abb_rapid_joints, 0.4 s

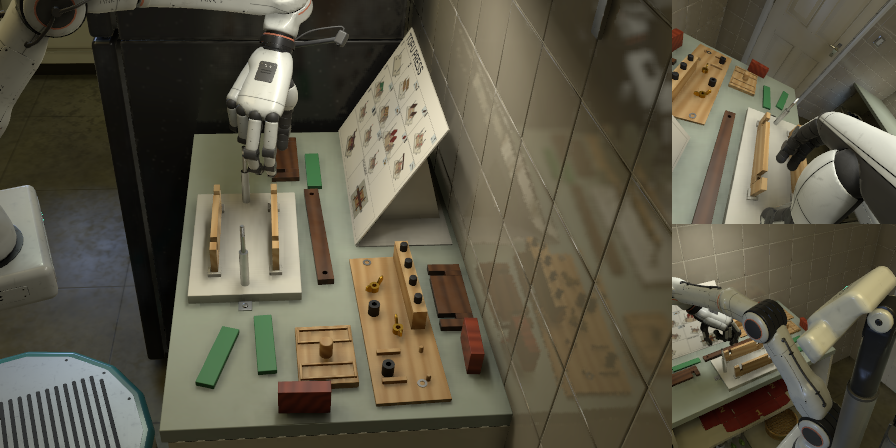R joints -1 33 70 -72 128 87, 623 -99 146, 0 2 -100, -66 -75 -1, 68, tips 21 22 176, 34 111 178, 9 111 178, -14 57 94, -30 55 84. Torso joints 457. Base. Camera 215 -1247 950, 34 71 -62, 91 -40 3
MoveAbsJ [-1.0,32.6,70.4,-71.8,127.8,87.0], vmax, fine, tool0;
g_MoveTo 67.9;
Set_thumb [21.4,22.1,176.4];
Set_index [34.0,111.2,177.7];
Set_middle [8.7,111.5,178.0];
Set_ring [-14.0,56.9,93.7];
Set_little [-30.2,55.4,84.3];
Set_torso [456.8];
Set_base [0.0,0.0,0.0];

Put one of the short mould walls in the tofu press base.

MoveAbsJ [-5.9,28.6,77.3,-67.3,105.9,81.9], vmax, fine, tool0;
Set_thumb [21.5,22.0,176.4];
Set_index [34.0,111.3,177.6];
Set_middle [8.6,111.5,177.9];
Set_ring [-14.1,57.0,93.7];
Set_little [-29.8,55.3,84.3];
